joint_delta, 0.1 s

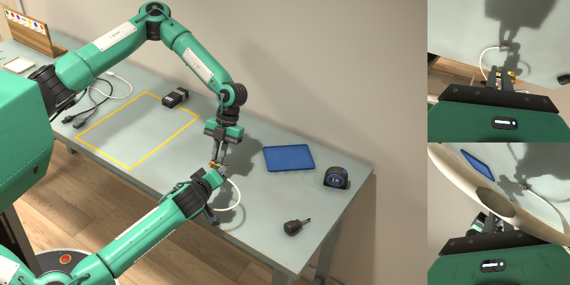R joints 62 -8 -73 69 -85 34 -92, 551 368 914, -4 94 -33, -63 -28 -73, 17. L joints -50 107 35 102 -56 65 -75, 513 428 896, -2 -42 -91, 100 2 -4, 11. Torso joints 571. Camera 991 -479 1836, -36 67 -65, 88 47 -1

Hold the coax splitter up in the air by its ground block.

R502499499498499504489500 L500500500500500500499489
